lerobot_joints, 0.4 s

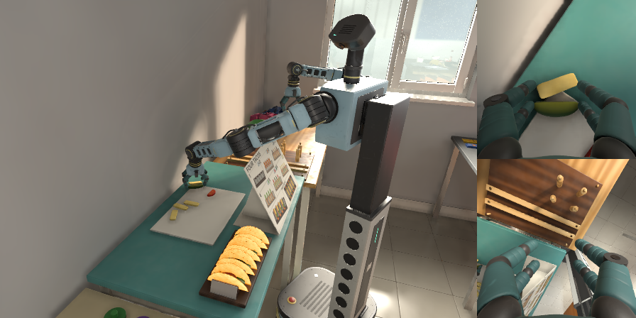R joints 91 52 -81 108 -86 99 8, 454 -199 1147, 0 0 -100, -67 -74 0, 53, tips 19 -35 131, 19 35 131, -19 35 131, -19 -35 131. L joints 54 43 -72 51 -92 48 -123, 608 354 870, 33 -21 -92, -53 -85 0, 59, tips 19 38 131, 19 -38 131, -19 -44 131, -19 43 131. Torso joints 823. Base. Camera -494 1212 1629, 62 -66 -42, -72 -69 1
{"right_j1.pos": 90.9, "right_j2.pos": 52.0, "right_j3.pos": -80.9, "right_j4.pos": 107.9, "right_j5.pos": -86.4, "right_j6.pos": 98.8, "right_j7.pos": 8.4, "right_grip.pos": 48, "right_thumb_x.pos": 18.6, "right_thumb_y.pos": -35.0, "right_thumb_z.pos": 131.0, "right_index_x.pos": 18.6, "right_index_y.pos": 34.7, "right_index_z.pos": 131.1, "right_middle_x.pos": -18.6, "right_middle_y.pos": 34.6, "right_middle_z.pos": 131.0, "right_ring_x.pos": -18.6, "right_ring_y.pos": -35.1, "right_ring_z.pos": 131.2, "left_j1.pos": 54.4, "left_j2.pos": 43.4, "left_j3.pos": -71.9, "left_j4.pos": 50.9, "left_j5.pos": -92.1, "left_j6.pos": 48.5, "left_j7.pos": -123.0, "left_grip.pos": 53, "left_thumb_x.pos": 18.6, "left_thumb_y.pos": 37.9, "left_thumb_z.pos": 131.1, "left_index_x.pos": 18.6, "left_index_y.pos": -37.6, "left_index_z.pos": 131.2, "left_middle_x.pos": -18.6, "left_middle_y.pos": -43.5, "left_middle_z.pos": 130.8, "left_ring_x.pos": -18.6, "left_ring_y.pos": 42.7, "left_ring_z.pos": 130.8, "t1.pos": 823.3, "forward.pos": 0.0, "left.pos": 0.0, "turn_left.pos": 0.0}

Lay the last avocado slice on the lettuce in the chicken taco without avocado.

{"right_j1.pos": 90.9, "right_j2.pos": 52.0, "right_j3.pos": -80.9, "right_j4.pos": 108.0, "right_j5.pos": -86.4, "right_j6.pos": 98.8, "right_j7.pos": 8.4, "right_grip.pos": 48, "right_thumb_x.pos": 18.6, "right_thumb_y.pos": -35.3, "right_thumb_z.pos": 131.0, "right_index_x.pos": 18.6, "right_index_y.pos": 34.6, "right_index_z.pos": 131.1, "right_middle_x.pos": -18.6, "right_middle_y.pos": 34.5, "right_middle_z.pos": 131.1, "right_ring_x.pos": -18.6, "right_ring_y.pos": -35.4, "right_ring_z.pos": 131.2, "left_j1.pos": 56.5, "left_j2.pos": 39.9, "left_j3.pos": -74.4, "left_j4.pos": 48.9, "left_j5.pos": -98.5, "left_j6.pos": 46.1, "left_j7.pos": -106.6, "left_grip.pos": 53, "left_thumb_x.pos": 18.6, "left_thumb_y.pos": 38.5, "left_thumb_z.pos": 131.1, "left_index_x.pos": 18.6, "left_index_y.pos": -37.3, "left_index_z.pos": 131.2, "left_middle_x.pos": -18.6, "left_middle_y.pos": -39.6, "left_middle_z.pos": 130.9, "left_ring_x.pos": -18.6, "left_ring_y.pos": 38.8, "left_ring_z.pos": 131.0, "t1.pos": 823.3, "forward.pos": -0.1, "left.pos": 0.2, "turn_left.pos": 0.0}
